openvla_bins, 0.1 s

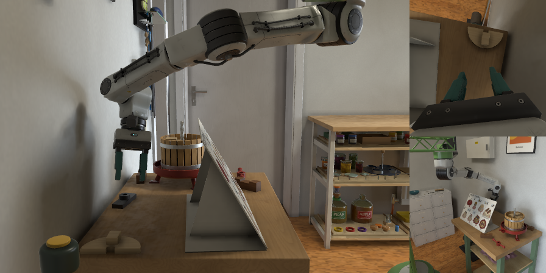R -199 106 1001, -2 98 -19, -94 -8 -33, 53. Base. Camera 410, -1 -99 -17

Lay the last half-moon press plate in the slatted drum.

126 138 113 123 139 123 144 128 128 128
